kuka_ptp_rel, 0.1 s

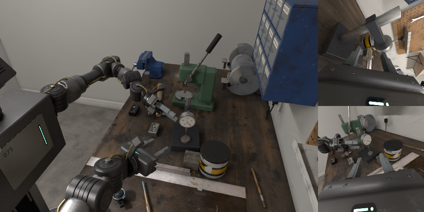R joints 88 23 -68 108 -38 -17 -81, 574 88 180, 41 87 -26, 90 -43 0, 49. L joints 82 78 -76 129 -23 -26 -26, 583 331 119, 89 -38 -25, -4 -62 78, 59. Torso joints 597. Camera 703 -422 721, -19 79 -58, 97 24 0

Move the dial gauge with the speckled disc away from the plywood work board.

R: PTP_REL {A1 -0.02, A2 0.06, A3 0.02, A4 0.04, A5 0.01, A6 0.02, A7 0.00}
L: PTP_REL {A1 -2.00, A2 0.50, A3 0.01, A4 -0.15, A5 4.79, A6 0.08, A7 2.89}
